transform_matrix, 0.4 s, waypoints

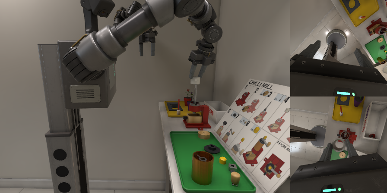R 542 -43 276, -12 40 -91, 96 28 0, 43. L 325 239 386, 0 0 -100, 52 -85 0, 110. Camera 240 -866 364, 6 97 -22, 100 -7 -1
right matrix: -0.252 0.960 -0.122 0.542 0.871 0.280 0.404 -0.043 0.422 -0.005 -0.907 0.276; gripper: 0.043
left matrix: 0.855 0.519 0.000 0.325 0.519 -0.855 0.002 0.239 0.001 -0.001 -1.000 0.386; gripper: 0.110

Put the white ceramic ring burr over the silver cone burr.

right matrix: -0.359 0.919 -0.165 0.562 0.834 0.395 0.384 -0.001 0.418 0.000 -0.908 0.285; gripper: 0.029
left matrix: 0.854 0.520 0.000 0.325 0.520 -0.854 0.002 0.239 0.001 -0.002 -1.000 0.385
